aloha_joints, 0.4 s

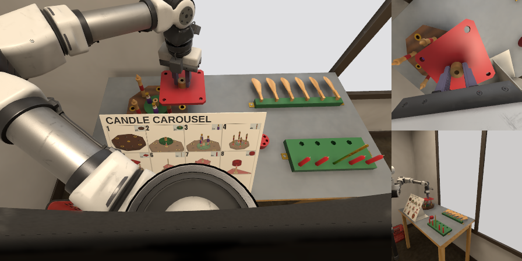R joints -62 110 92 116 73 80 -33, 679 27 203, 1 1 -100, -31 -95 -1, 28. Torso joints 658. Base. Head -2 60. Camera 237 -2 652, 50 -2 -87, -3 -100 0
[-1.085, 1.919, 1.605, 2.016, 1.276, 1.393, -0.584, 0.26, 0.658, 0.000, 0.000, 0.000, -0.033, 1.047]

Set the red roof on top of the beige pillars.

[-1.097, 1.911, 1.618, 2.022, 1.290, 1.385, -0.576, 0.00, 0.658, 0.000, 0.000, 0.000, -0.033, 1.047]
